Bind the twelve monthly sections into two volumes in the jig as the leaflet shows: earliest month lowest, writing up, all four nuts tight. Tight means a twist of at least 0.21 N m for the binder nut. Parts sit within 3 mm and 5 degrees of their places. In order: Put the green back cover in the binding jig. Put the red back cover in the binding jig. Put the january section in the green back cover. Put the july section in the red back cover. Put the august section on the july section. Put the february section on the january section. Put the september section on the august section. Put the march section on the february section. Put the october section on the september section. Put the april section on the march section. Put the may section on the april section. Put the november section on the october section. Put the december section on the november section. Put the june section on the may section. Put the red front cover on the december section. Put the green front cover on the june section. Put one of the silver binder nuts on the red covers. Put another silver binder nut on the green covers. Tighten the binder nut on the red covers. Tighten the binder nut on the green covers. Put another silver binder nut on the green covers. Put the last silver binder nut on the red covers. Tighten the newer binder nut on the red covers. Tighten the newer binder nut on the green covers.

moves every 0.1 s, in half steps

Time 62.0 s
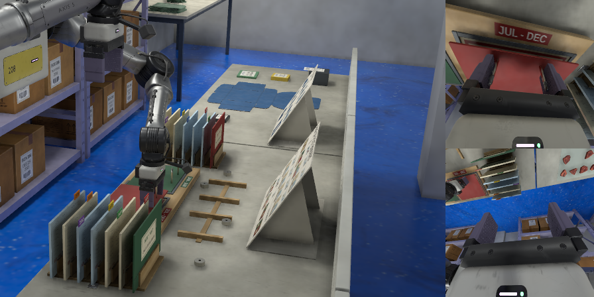C519 R445582592500600500481500402094e390559536 L460697695500600500482500402086e452619769

hold
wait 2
L498506500500500504500
L496514498498500506500
L496520498496500506500
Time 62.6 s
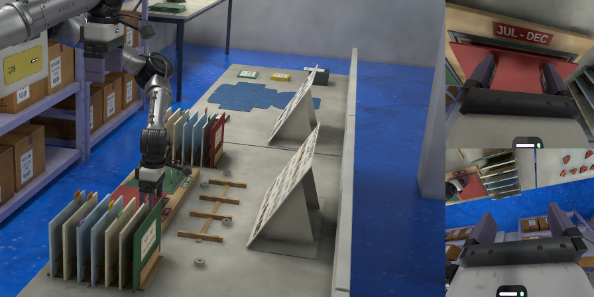C519 R445582592500600500481500402094e390559536 L460699694498600499482498402086e452619769

L496522498498500506500
L500520500
L504512500
L508506505
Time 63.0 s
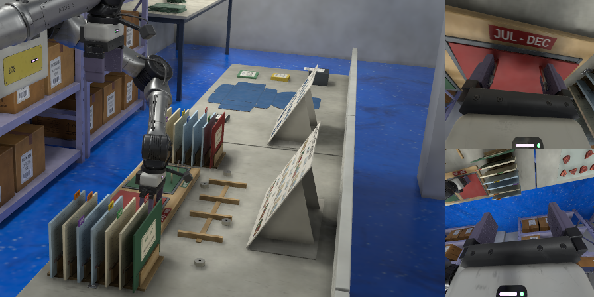C519 R445582592500600500481500402094e390559536 L460703694496600498483497402086e451621768

L510502507
L510502505500500496500
L510504505500500494500
L508504503501500492500
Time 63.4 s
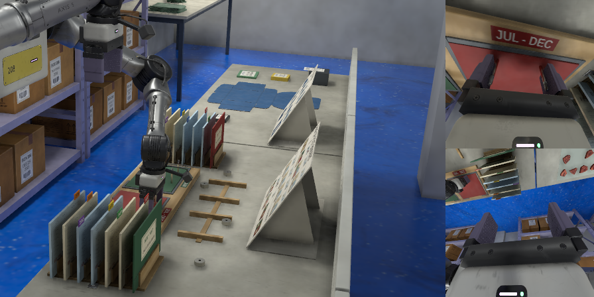C519 R444582591500600500481500402094e390559535 L460703695498600499483499402086e451621768

L508504501501500492500
L506502500
L506502498500500496510
hold
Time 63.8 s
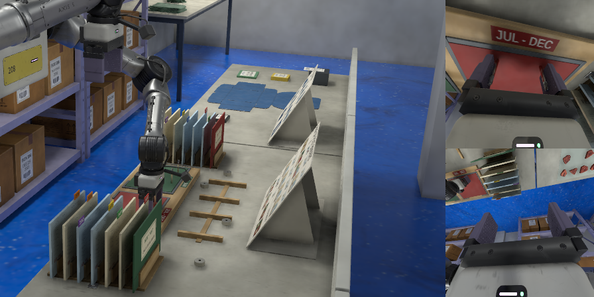C519 R444582592500600500481500402094e390559536 L460704695501600500483500402086e451622768

hold
hold
hold
L500500500500500500500
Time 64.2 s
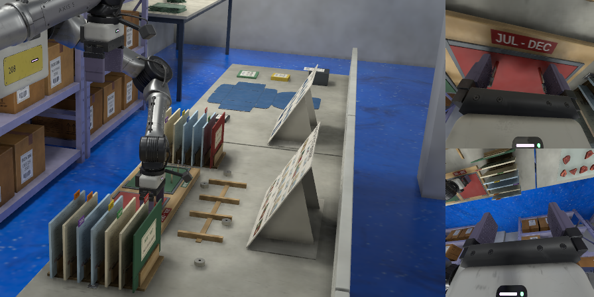C519 R445582591500600500481500402094e390559536 L461704695501600500483500402094e451622768

hold
hold
L500500500
hold
hold
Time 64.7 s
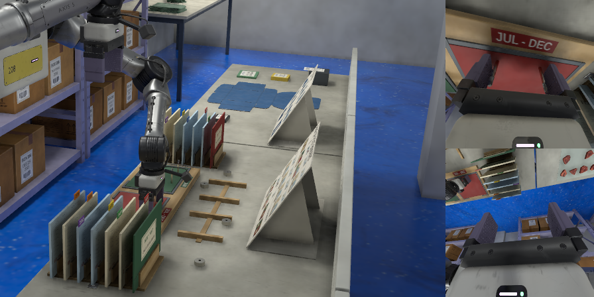C519 R445582592500600500481500402094e390559536 L461704695501600500483500402094e451622768

L500494500
L500486500
L500476500
L500466500
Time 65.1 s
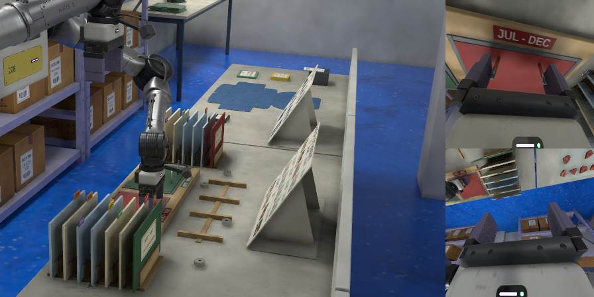C519 R445582592500600500481500402094e390559536 L461701695501600500483500402094e451621769

L502454498
L502450498500498500500
L501448492500494500500
L499448482500488500460
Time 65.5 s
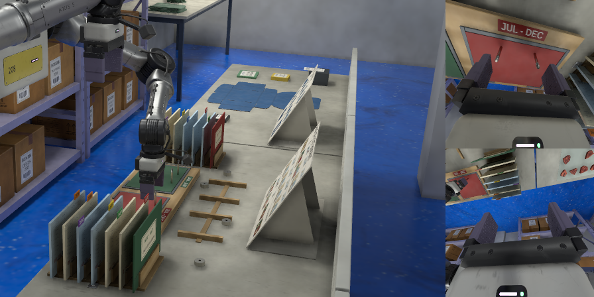C519 R445582592500600500481500402094e390559535 L461689694501600500486500401094e453616771

L501450466500480500460
L501452454500474502460
L500452444500468502500
L501452440500464500500
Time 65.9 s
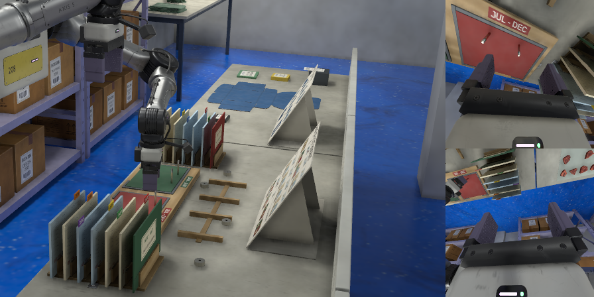C519 R445582592500600500481500402094e390559536 L461679683501600500507500400082e456615765

L501452438500462500460
L501454438500464500460
L501456438500464500460
L501460438500462500466
